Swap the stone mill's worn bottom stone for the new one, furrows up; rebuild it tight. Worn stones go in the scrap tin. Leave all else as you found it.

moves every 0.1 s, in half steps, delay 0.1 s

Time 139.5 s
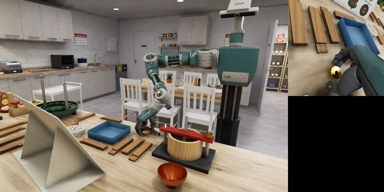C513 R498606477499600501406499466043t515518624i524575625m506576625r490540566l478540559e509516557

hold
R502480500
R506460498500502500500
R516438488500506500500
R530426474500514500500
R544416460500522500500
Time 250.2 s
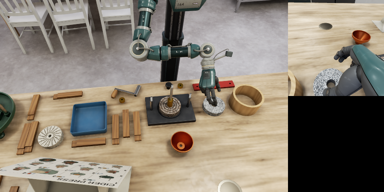C553 R581696401544586473454495411068t515505625i523588625m506590625r490540566l479539560e488666450

R433402498507498507500t500506500i500499500e448448484
R426408498506498509500t500512499i500495500m500495499r500500499l500500499e444448490
R415422500506498509500t500499500i500498500m500498500r500500501l500499500e434452501
R405436500507498507500t500503500i500495500m500497500r500500501l500499500e423454513
R396452499507500507500t501511498i500494499m500493499r500500499l500500499e414458526
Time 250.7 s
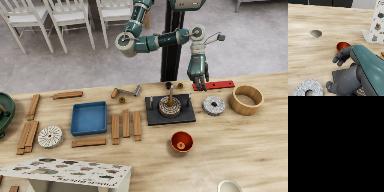C553 R564675400539589478456497410046t515518624i523579625m506579625r490540566l479539559e477655448

R391466496507500507500t502529493i499487498m500486496r500500497l501501498e411462538
R392482498505498506500t500503500i500498500m500498500r500500499l500501500e410468550
R399492499505498506500t499489502i500504501m500504502r500500501e415470556
R421498499i501507501
R448500498m500504501
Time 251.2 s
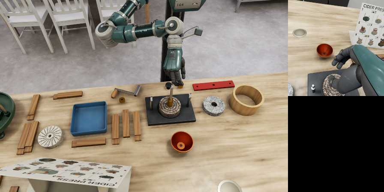C553 R536668399535592483457500410031t516526623i523573625m506573624r490540565l478539559e455646458

R477502501t500497500
hold
R503498502
hold
hold
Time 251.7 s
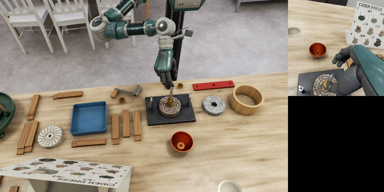C553 R529668399534593484457500410044t515517624i524576625m506577626r490540566l478539559e449644463

hold
R499516502
R499534502
R499556502
R499570502
R501580503
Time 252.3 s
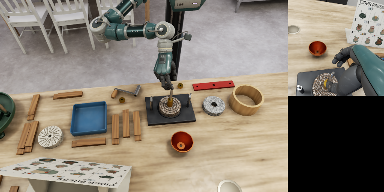C553 R528674399534593484457500410044t515517624i524576625m506577626r490540566l478539559e449647465

R502582504500500500500e498524518
R503582502
R502578501
R503566502
R502552504
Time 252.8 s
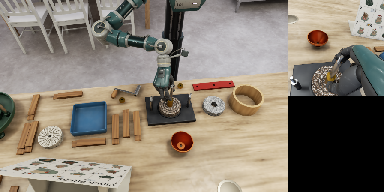C553 R528697399534593484457500410044t515517624i524576625m506577626r490540566l478539559e449655470

R503538502
R503526502
R503514502
hold
hold
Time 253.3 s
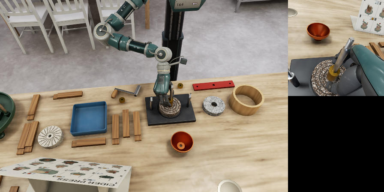C553 R528704399534593484457500410044t515517624i524576625m506577626r490540566l478539559e450658471

hold
Rt500506500i500495500m500494500
Rt500511500i500489500m500488500
Rt500512500i500488500m500488500
Rt500504500i500498500m500498499
Rt501515496i499494498m500494497r500501498l501500498
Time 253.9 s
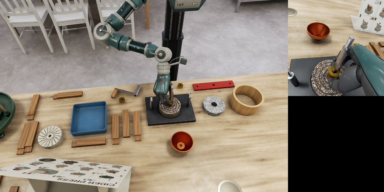C553 R528704399534593484457500410023t515528624i524566626m506566626r490540566l478539559e450658471

Rt503530487i498486495m499487493r500500497
Rt506543478i497477491m499478490l501500497
Rt506539479i497477491r500500497
Rt505538480i496476491m500478490r500500497l501500498
Ri495477491l501500498
